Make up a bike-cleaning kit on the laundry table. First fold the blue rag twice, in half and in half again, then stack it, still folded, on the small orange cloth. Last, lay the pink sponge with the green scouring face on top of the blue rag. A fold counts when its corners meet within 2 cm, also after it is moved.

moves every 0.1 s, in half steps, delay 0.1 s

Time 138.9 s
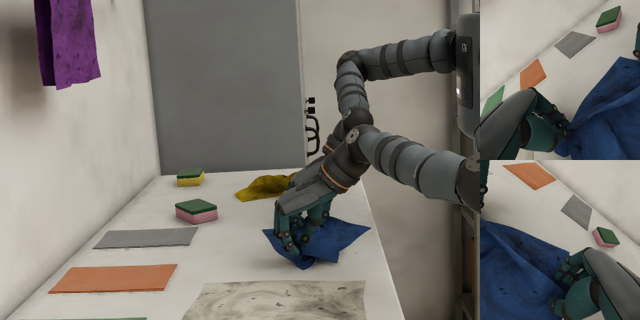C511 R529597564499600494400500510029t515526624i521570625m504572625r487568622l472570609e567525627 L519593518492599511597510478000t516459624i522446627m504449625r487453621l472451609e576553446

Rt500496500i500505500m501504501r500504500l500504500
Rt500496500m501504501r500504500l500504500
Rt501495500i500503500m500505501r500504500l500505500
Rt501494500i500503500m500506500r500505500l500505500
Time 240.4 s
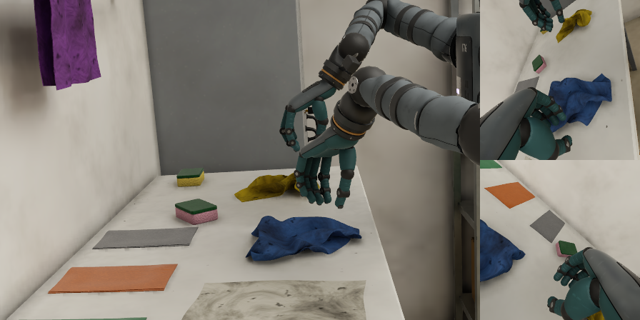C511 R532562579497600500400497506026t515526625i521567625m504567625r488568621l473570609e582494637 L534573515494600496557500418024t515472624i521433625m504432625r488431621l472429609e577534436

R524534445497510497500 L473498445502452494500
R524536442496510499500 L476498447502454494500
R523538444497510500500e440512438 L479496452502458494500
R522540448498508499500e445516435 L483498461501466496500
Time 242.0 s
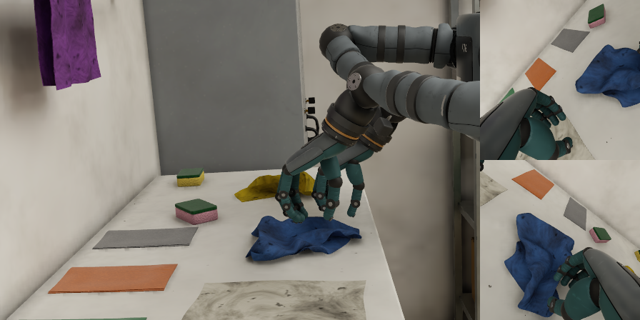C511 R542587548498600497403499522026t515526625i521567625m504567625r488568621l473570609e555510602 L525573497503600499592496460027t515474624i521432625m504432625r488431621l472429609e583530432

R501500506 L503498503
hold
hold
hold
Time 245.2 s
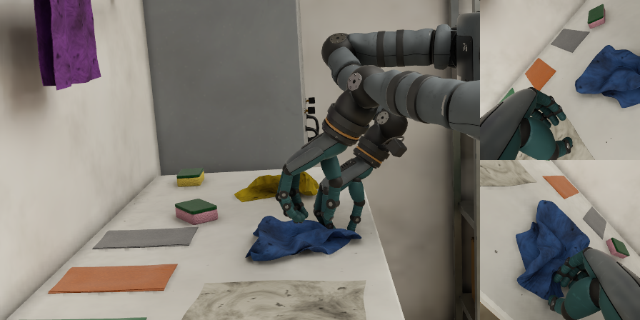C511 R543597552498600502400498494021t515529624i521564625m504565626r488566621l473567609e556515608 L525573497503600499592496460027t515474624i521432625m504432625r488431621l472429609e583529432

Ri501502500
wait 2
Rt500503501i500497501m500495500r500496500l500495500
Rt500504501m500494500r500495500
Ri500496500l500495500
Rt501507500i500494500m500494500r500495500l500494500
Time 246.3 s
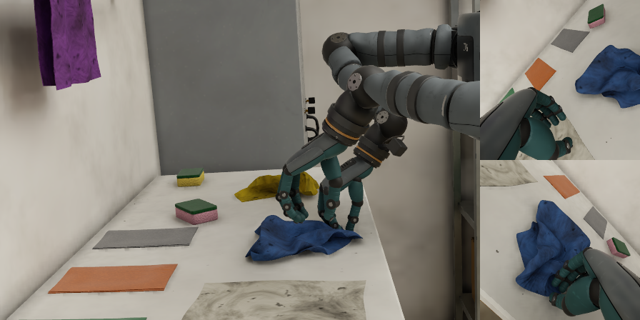C511 R543597552499600502400499494003t515536625i521555625m504553625r488556622l472555610e556515608 L525573497504600499592496460027t515474624i521432625m504432625r488431621l472429609e583530432

R502506504t500507499i500495500m500495500r500495500l500494500
Rt500507499i500495499m500495499r500495500
R505508504t500508499i500495498r500495500
Rm500496499r500496500
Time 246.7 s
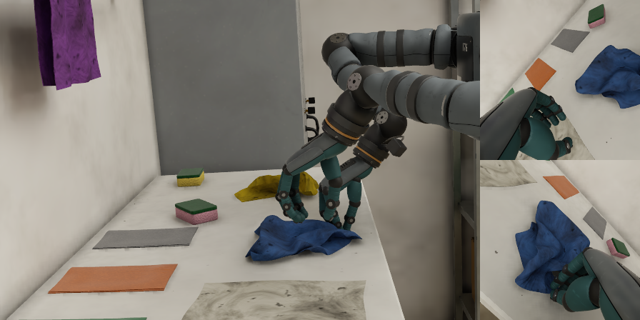C511 R543597552498600502400499494000t515539625i521550625m504549626r488550622l472549610e556515608 L525573497503600499592496460027t515474624i521432625m504432625r488431621l472429609e583529432

Rt501508497i499497499
Rt503524489i498490496m501493496
Rt506539478i497481491m501489493
R502506504t508542474i498477488m501488493
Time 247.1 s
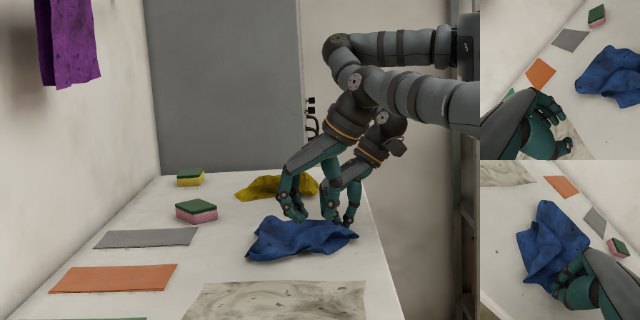C511 R543597552498600502400499494000t513544624i521549625m505547625r488547622l472549610e556515608 L525573497504600499592496460027t515474624i521432625m504432625r488431621l472429609e583530432

hold
Rm499488493
Rt507538475
hold
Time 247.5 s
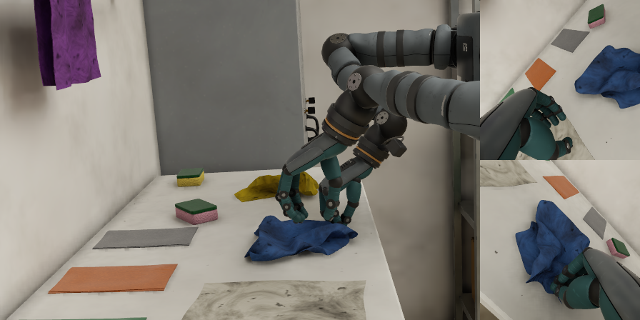C511 R543597552498600502400498494000t513547623i521548625m503548625r488547622l472549610e556515608 L525573497503600499592496460027t515474624i521432625m504432625r488431621l472429609e583529432

hold
hold
R505490509498502499500 L504500511r500503500l500503500
R507476516497506497500 L505504519t501490498i500505499m500503499
R505470525496510499500 L508508532t500499500i500502500m500502500r500501500
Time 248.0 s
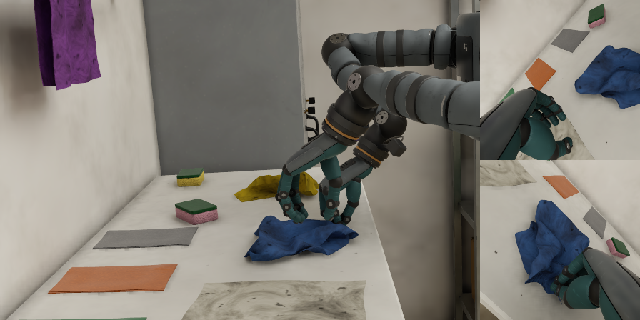C511 R543596552499600502400499495000t512548622i521548625m503548625r488547622l472549610e557514609 L525573498504600499592496460027t515474624i521432625m504432625r488432621l472430609e583530432

R506472533496514502500 L507512542502502501500t501492498i500504499m500503499r500501500
R509478549496520502500 L510518554503506503500t502481493i500510497m500506498
R512482561496524499500e529486550 L512524564506508502500t500498500i500501500m500501500e467532528
R512490564496524499500e534496556 L513526567505508504500t500491498i500505499m500503500
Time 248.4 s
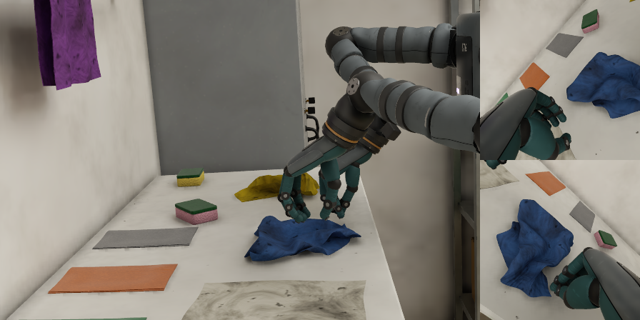C511 R545590561499600499400499508000t512548622i521548625m503548625r488547622l472549610e562510620 L527577509502600501590498457006t516460620i521440623m504437624r488434621l472432609e576537438

R512498561494522501500t503495502i500502500m501502500r500504500l500504500e542520560 L511528563503506503500t498513504i500494502m500497501
R511504560496522502500e545528562 L512532558502506501500t499510503m500498501
R510508554496520502500e547532556 L511530550
R506508533t503513494i499491497m501497498e532522534 L509518530502502501500
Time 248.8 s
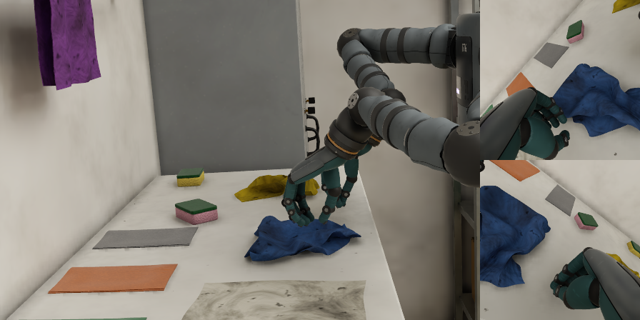C511 R547590575497600495403499525000t514544624i521552626m504550625r488551622l472552610e572515633 L529583522501600503588500453018t515469624i521436625m504435625r488434621l472432609e569545446

R504504511500504500500t502515494e510508510 L505506509
Rt501508497i500494498m500498499
Rt501499500i500498499m499500500
Rt500498500m499501500
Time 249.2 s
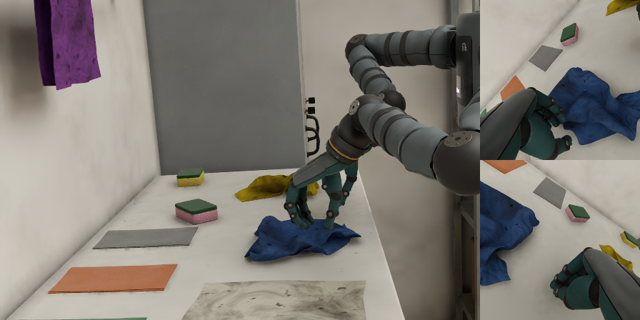C511 R547591578497600494404499529000t514546623i522552626m504550625r488551622l472553610e573516635 L529585525501600503588501452021t515471624i521435625m504435625r488434621l472432609e569546447

hold
Rt500501499
R500496497497500503500t501500499i500499500m500501500r500501500l500501500 L502500501503500503500t500504500i500496500m500496500r500496500l500496500e498508499
R493488489495498509500t500490501i501509502m499510501r499510501l499508501 L499500502509500508500t500510500i500490500m500490500r500490500l500490500e510510490
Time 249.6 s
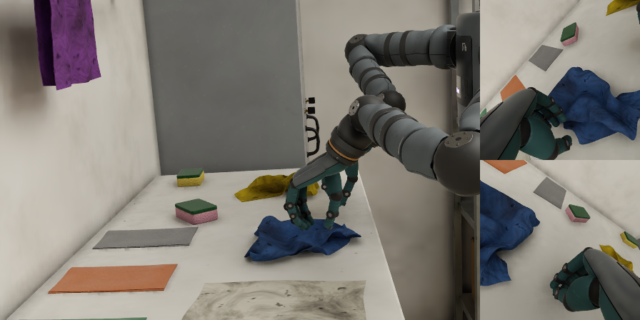C511 R547591577497600494404499529000t513544623i522552626m503551625r488551622l472553610e574517635 L529585525501600504588501452021t515472624i521435625m504435625r488434621l472432609e570547446

R490482484493498512500t500476502i501520502m499521502r499521501l499516501 L497498503517498511500t500512500i500488500m500488500r500489500l500489500
R488484480490500515500t500472501i501524500m500526501r500525500l500522500 L497498503520498511500
R490490477490498515500t501479500i499521499m501518499r501517499l500515499 L497502503521500512500m500496500
R489494476491498514500i498510498r501509499l501509499 L497502503520500514500
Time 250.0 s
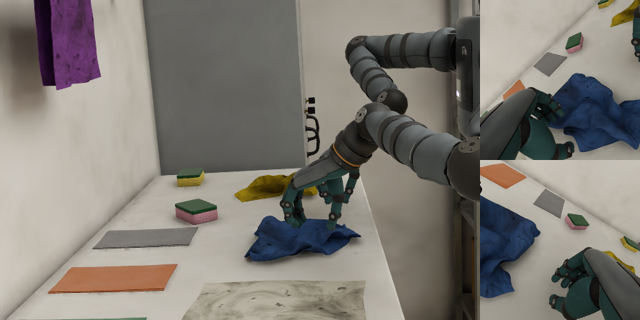C511 R544588574489599489404492528028t514525625i523568628m502569627r487569623l471568611e574518635 L528585526494599514588512454043t515482625i521424625m504423625r488424621l472421610e574547443

R490496474491498514500t501497500m501502499l501506499 L497502503520498514500
R491498472490496515500 L499502504518500512500
R491500472490496515500 L499502504518502512500
R493504471492496516500i500499500e484522479 L499504504521502512500
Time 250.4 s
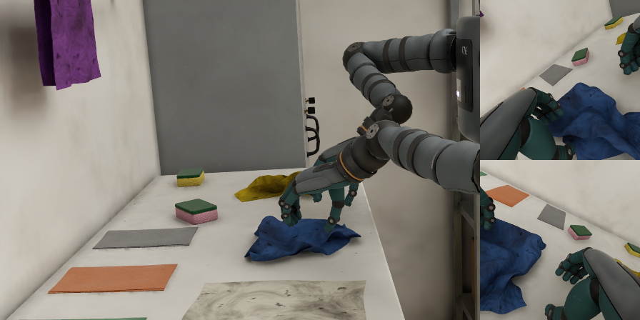C511 R541587567477596481405483527047t515515624i521578626m503577625r488578622l473579609e571523632 L527585527484594530586529457046t515484624i521422625m504423625r488423621l472421609e582548439

R492508465491496518500t500501500e483532476 L499510504523502513500
R493518461489494520500e491550480 L498518506523502516500
R496524463489494517500e498554483 L501526506520504514500
R499522476494496511500e499538486 L503526505512502507500
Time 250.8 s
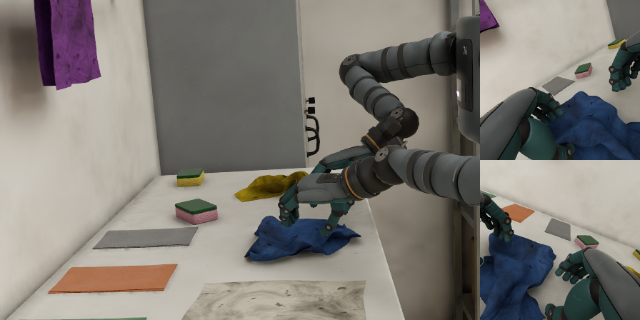C511 R538589559465590473407472525046t515516624i521577626m504577625r488578622l473580609e568532627 L526588529475585546581545462046t515484624i521422625m504423625r488423621l472421609e590552438

R500518487498498506500 L503520503505500504500
R501518493 L502516501
R501516496 L502514501
R503514500 L502514501
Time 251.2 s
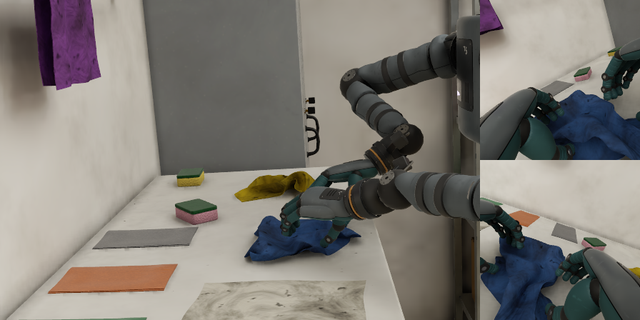C511 R538594556462588471408469524046t515516624i521577626m504577625r488578622l473580609e568537625 L526592530473582550579548463046t515484624i521422625m504423625r488423621l472421609e592556440

R502510501e507512503 L503510500
L503506500
hold
L502504501500500500500
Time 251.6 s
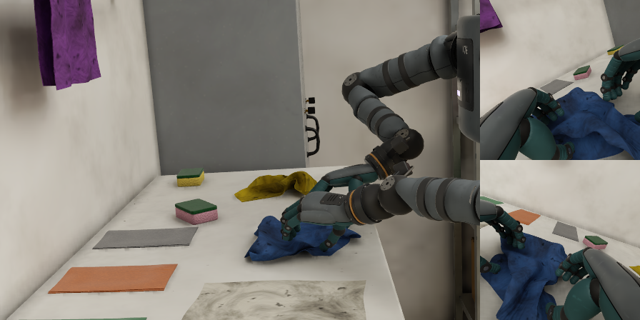C511 R538595556462588471408469524045t515517624i521577626m504577625r488578622l473580609e569538625 L526594529473582550579548463044t515481624i521422625m504423625r488423621l472421609e592556440

Rt500498501 Lt500503500
R502504507 Lt500504500
R505506522500500500500 L504504498
R508506538e534500541 L508504493502500501500t499505501
R509506546t496497500e545502547 L512504492
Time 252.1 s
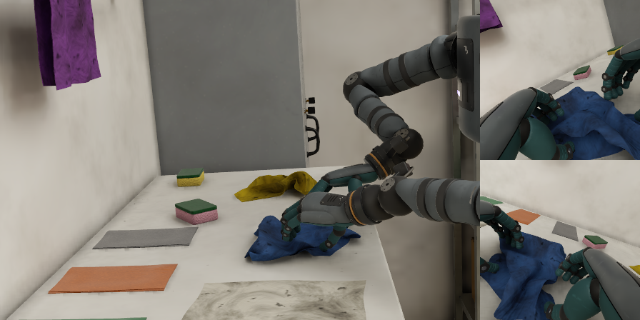C511 R538595558463588470408469524044t519518625i521577626m504577625r488578622l473580609e572538630 L526594529473582550579549463043t516481624i521422625m504423625r488423621l472421609e594556439

R510506544503500500500t495496500e542496544 L517504488t498506501
R509506543506496499500t494496500e544492541 L518504484496498499500t497508500
R509506543510492498500t494495500e548488542 L522506479491496498500
R509504543515486497500t493495500e550482540 L527506476488496496500t497509500
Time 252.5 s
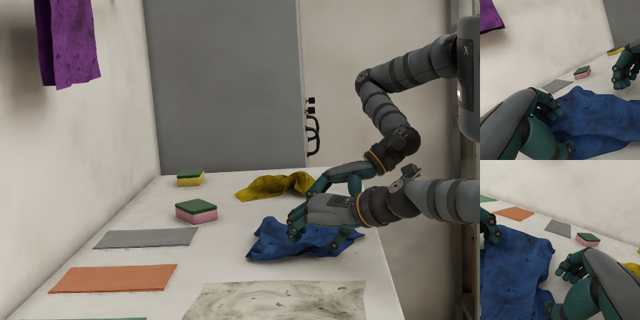C511 R540595567464589471407469521044t519519624i521577626m504577625r488578622l473580609e582536639 L529594526472583549580548463043t516481624i521422625m504423625r488423621l472421609e597554437

R509504536515484497500t492494500e545482534 L527506476488496496500
R506506521t492493500e526492519 Lt497509501
R504506508t492493500e509502505 Lt496510501
R502506504503500500500 L503506497
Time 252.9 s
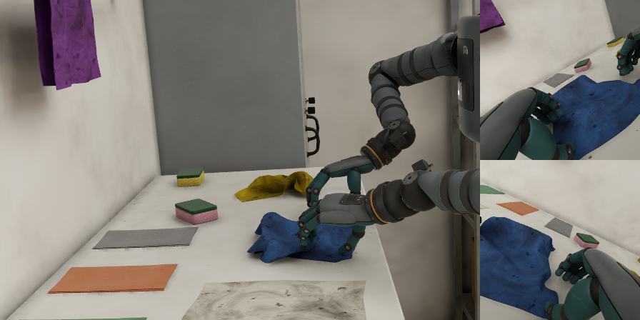C511 R541595573467591475406469512044t517518624i521577626m504577625r488578622l473580609e588534643 L533594522473586544581545462044t516482624i521422625m504423625r488423621l472421609e598551435

Rt492493500
Rt492492500 L503508497497498500500t496510500
hold
Lt495510500
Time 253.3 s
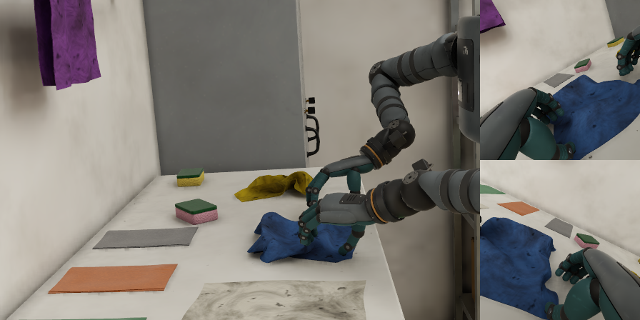C511 R541595572467591475406469511045t516518624i521577626m504577625r488578622l473580609e588534643 L533594522473586543581545463045t516482625i521422625m504423625r488423621l472421609e598551435

R503508503503494500500t492492499 L501508498497496497500t497501500i500504500m500504500r500503500l500503500
R503508500506480499500 L501510498493488497500t499494499m500502499r500505500l500505500
R501508498507470498500e521484515 L503510500488484496500t499500500i500501500m500501500r500501500l500500499
R501508498510468498500e521486515 L502508501487482494500t499497500i500502500m500502500r500503500l500503500
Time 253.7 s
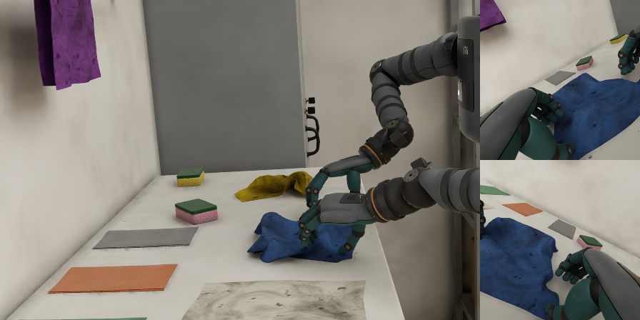C511 R541595572470592474405469501045t514517624i521577626m504577625r488578622l473580609e591531645 L533595522472588539584542466037t517478624i521426625m504425625r488426621l472424609e598553436

R503508497510468498500 L500506500488482493500t499485497i500509499m500506499r500505500l500504500
R503510497510470498500t494492500 L500508500486482491500t498502500i500500501m500501500r500501500l500502500
R503510497511474496500 L499506502485484490500t497507501i500499500m500500501l500499500
R501510498513478497500 L500502503486486489500t498514502m500498501
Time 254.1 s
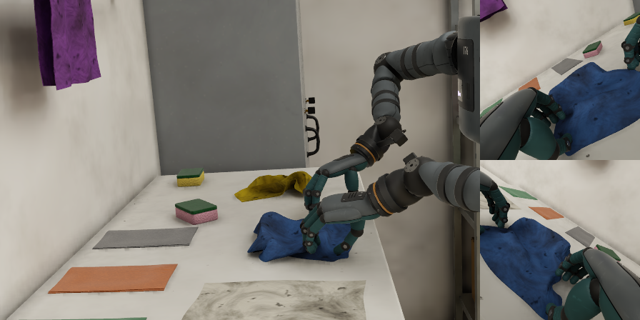C511 R541595570478594474407472478045t514517624i521577626m504577625r488578622l473580609e591527646 L533596521473593527591534474026t517470623i521429625m504428625r488429621l473426609e595559441

R501512496513480497500t495491501 L500506500486488486500t497513502i500499500e470518524
R503512497514482496500e487494494 L500510500485490483500t497512501
R501514498516484493500e482494491 L500512500484490482500t497513501
R500516497522486489500e467490481 L500512500482490481500
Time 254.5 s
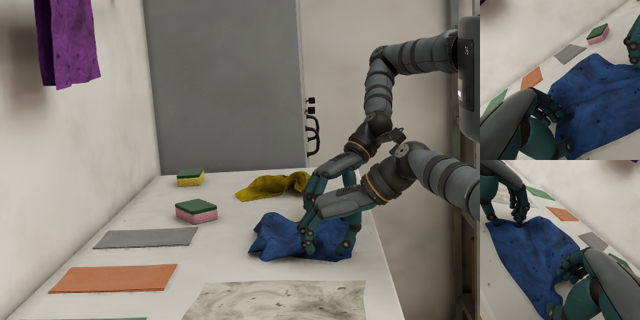C511 R541595569485597480410478462045t514518624i521577626m504577625r488578622l473580609e588524645 L532596521481597515595522480034t516476623i521426626m504427626r488427621l473424609e588563447

R498518496524488486500t495490500e461488478 L500514500482492478500t496512502
R500520497525490485500e456486472 L500516500482494478500t496511502
R503518500524492486500t495490500e462490474 L501516498485498480500
R505516504 L504514498490500490500t496510501
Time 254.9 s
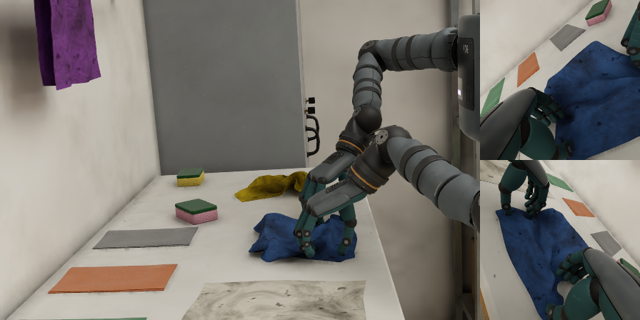C511 R540597567497600497413496452046t514517624i521577626m504577625r488578622l473580609e578519639 L532597522496600503598504483039t515481625i521427626m504427626r488427621l473424609e580566455

L505514497495500496500
Rm501501500 Lt496507500
R505512507501500498500 Lt496505500
Rt496492500
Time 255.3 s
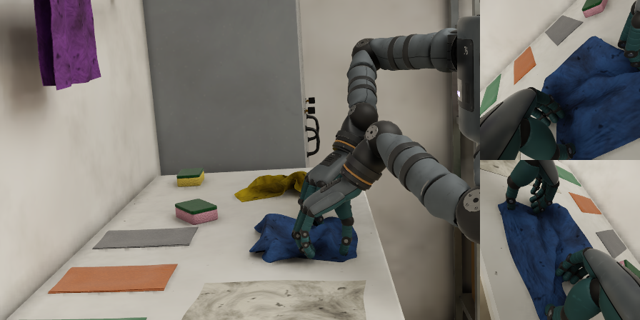C511 R540597567499600500413499451047t514516624i521577626m504577625r488578622l473580609e577519638 L532597522499600500599501483042t515484625i521427626m504427626r488427621l473424609e579566456

Lt496503500
Rt499501500i500495500m500497501r500495500l500496500 L505512494t498496500i500505500m500505500r500504500l500504500
Rt500504500i500494500m500496501l500495500 L505510494t499493499l500505500
Rr500495500l500495500 Lt499493499i500506500m500506500r500505500
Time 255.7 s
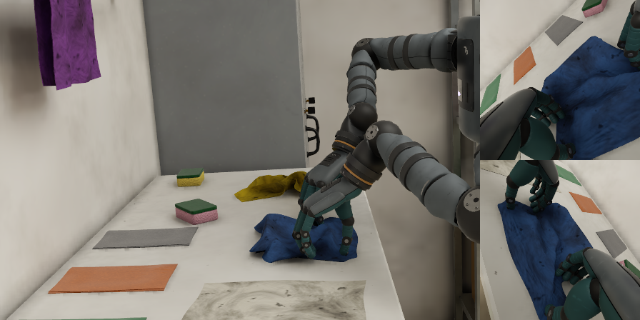C511 R540597567499600500413499451045t515515624i522575626m504576625r488576622l473578609e577519638 L532597522500600500599501483039t516483625i521429626m504429626r488428621l473426609e579566456

R506510505t500505500i499494500m500495500r500495500l500495500 L503508497t499493499i500506500m500506500r500505500l500505500
Ri499494500m500495500r500495500l500495500 L503506497t499495500i500505500m500506500l500505500
Rt499504500i500494500r500495500l500495500 Lt499495500i500506500m500506500r500504500l500505500
Rt499505500i500493500m500496501r500495500l500495500 Lt499495500i500506500m500506500r500504500l500505500
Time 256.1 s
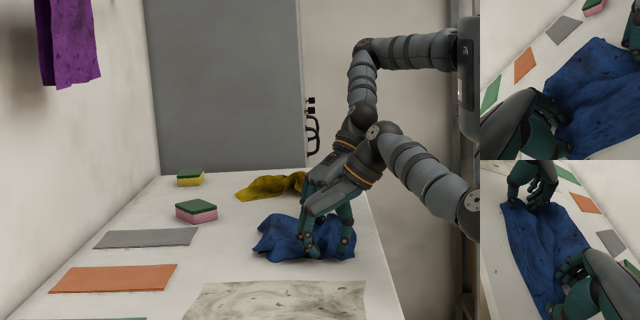C511 R540597568499600500413499451034t516520624i521569626m504569625r488569622l472571609e578519638 L532597522499600500599501483025t516476625i521435626m504436626r488434621l473433609e579566456

Rt499505500i500493500m500496501r500495500l500495500 L504508498t499494500i500506500m500506500r500504500l500505500
Rt500505500i500493499m500495500r500495500l500495500 Lt499493500i500506500m500506500r500504500l500505500
R506510502t500505500i500492499m500495500r500495500l500495500 Lt500493500i500506500m500506500r500504500l500505500
Rt500506500i500493500m500495500r500495500l500495500 Lt500493499i500507499m500507499r500504500l500505500
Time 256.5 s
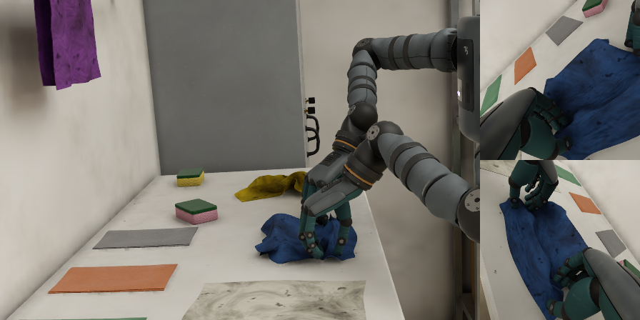C511 R540597568499600500413499451023t515524625i521561625m504564625r488563622l472565609e578519639 L532597522499600500599501483014t515471625i521442626m504442626r488439621l473439609e579566456

Rm500495500r500495500l500495500 Lt500492499i500507499m500507499r500505500l500505500
Rt500506500i500494500m500495500r500495500l500495500 Lt500492499i500506499m500506499r500505500l500505500
R506508502t500507500i500493500m500495500r500495500l500495500 Li500505500m500505500r500505500l500505500
Rt500507499i500493499m500495500r500495500l500495500 L503508497t500498499i500504500m500506500r500505500l500505500
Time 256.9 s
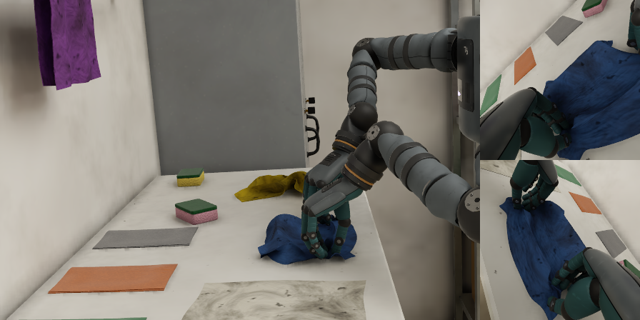C511 R540597568499600500413499451014t515528625i522556627m504559626r488557622l472558609e578519639 L532597522499600500599501483004t515467625i521449625m504448626r488445622l472445609e579566456

R506510502t500508499m500494500r500495500l500495500 Li500505499r500505500l500506500
Rt499508500i499498499m500494500r500495500l500495500 L504506495t501482494i499507497m501505497r500507500
Rt500503499m500494500r500494500l500494500 Lt503465486i498514493m501507495
Rt500505499i499497499m500499500r500494500 L504506498t506454475i497521488m502511492
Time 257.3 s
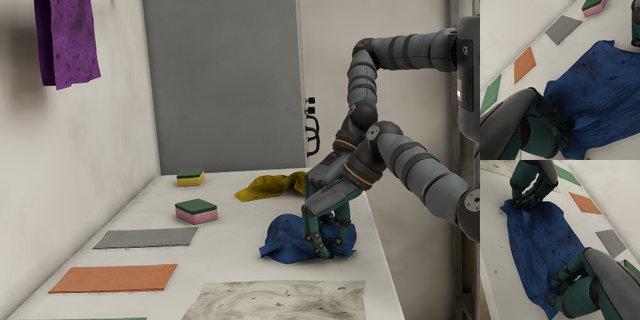C511 R540597568499600500413499451008t515531626i521555626m504554626r488551622l472552609e578519639 L532597521499600500599501483000t516464624i521451625m504453624r488452622l472451609e579566455

R505510504t501519494i499488496m500495498 Lm501510494
Rt503535485i498479491m501491495 L503508497m501506496
Rt506547474i497472486m501487493 Li497525487
Rt506542476 Lt506464478m500505497
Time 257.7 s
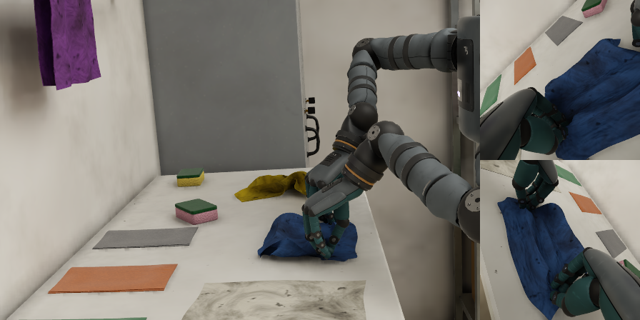C511 R540597568499600500413499451000t515537624i522551626m504552625r488547622l472549609e578519639 L532597522499600500599501483000t516457622i522448626m505457622r488453622l472451609e579566455

hold
Rm502488494
Rt506542475i497473486
hold
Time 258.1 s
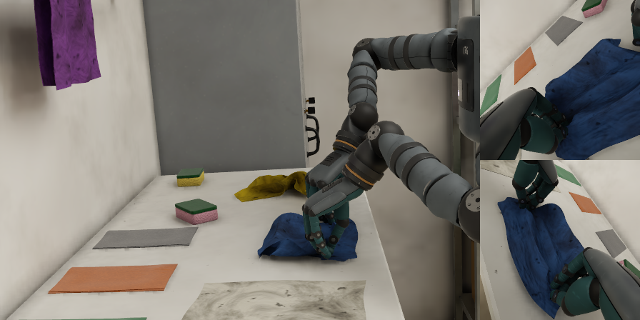C511 R540597568499600500413499451000t515537624i521551626m504552625r488547622l472549609e578519639 L532597522499600500599501483000t516456622i522448626m505457622r488453622l472451609e579566455

hold
R503498503t506543475i497473486m501487494 L500498497
R502486501 L498486499
R498472499 L497472500i496527486
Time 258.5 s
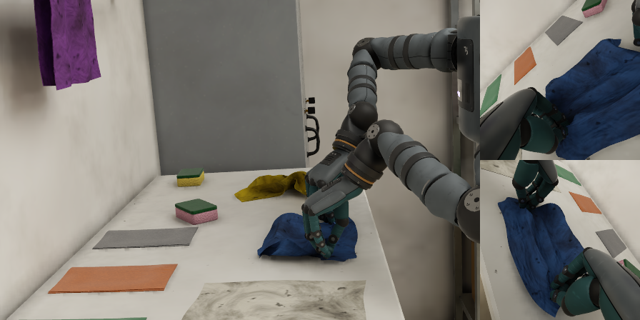C511 R540596568499600500413500451000t515537624i521551626m501550625r488547622l472549609e578518639 L532596522499600500599500483000t515456622i522447626m505457622r488453622l472451609e578566456

R498460499 L497460500
R496450499 L499450502
R494446498 L496448502
R496466499 L496466502
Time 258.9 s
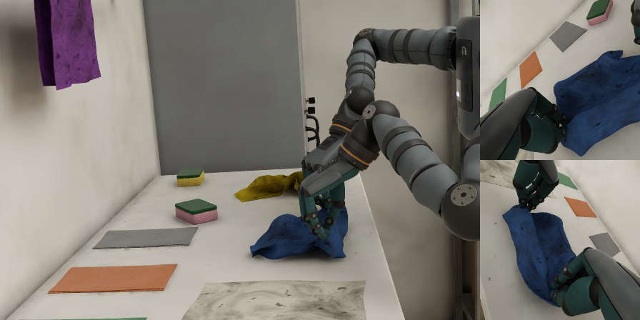C511 R539585568499600500413500451000t515537624i521551626m502550625r488547622l472549609e580512639 L531586522499600500599501483000t516456622i522447626m505457622r488453622l472451609e573564458

R500490500
R503500500
hold
hold
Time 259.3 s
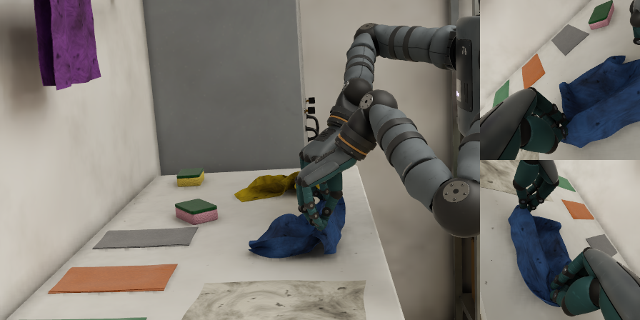C511 R539584568500600500413500451000t515537624i521551626m502550625r488547622l472549609e580511639 L530584522499600500599500483000t516456622i522447626m505457622r488453622l472451609e572564459

hold
hold
R503500497 L501502498
hold
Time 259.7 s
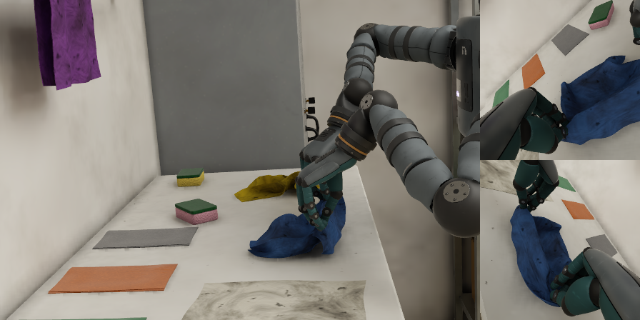C511 R539584568500600500413500451000t515537624i521551626m502550625r488547622l472549609e580511639 L530584522499600500599501483000t516456622i522447626m505457622r488453622l472451609e572564459

hold
hold
hold
hold
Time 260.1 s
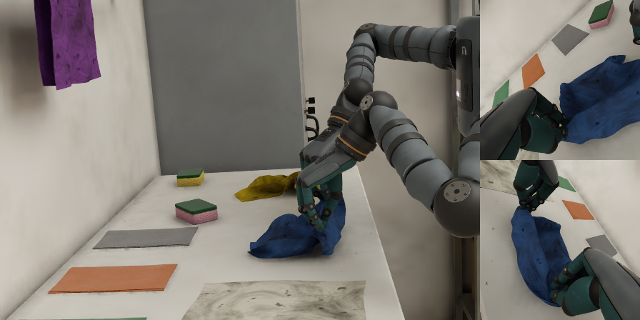C511 R539584568500600500413500451000t515537624i521551626m502550625r488547622l472549609e580511639 L530584522499600500599501483000t516456622i522447626m505457622r488453622l472451609e573564459

hold
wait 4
R487472500e498472493 L487470500
R470444502 L472440500
R462432503 L463430501
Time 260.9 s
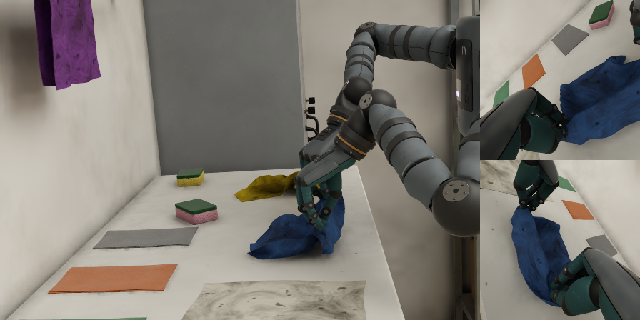C511 R536580568499600500413500451000t515537624i521551626m502550625r488547622l472549609e580505638 L528580522499600500599501483000t516456622i522447626m505457622r488453622l472451609e568561461

R463434501 L462434503
R462436503 L462436503e451450512
R459436503 L459436503e452434499
R455436502 L455436502e456428497
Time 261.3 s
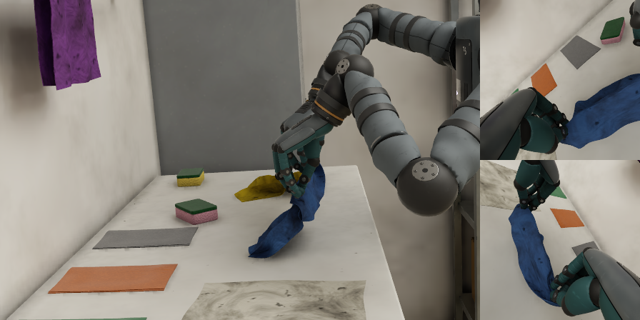C511 R527566568500600500413500451000t515537624i521551626m502550625r488547622l472549609e581497636 L519565523500600499599500483000t516456622i522447626m505457622r488453622l472451609e558551464

R453438501 L453438501e463430501
R452438502 L450438501e470444512
R452442502 L450440501e473456524
R451448504 L451448504e476464527
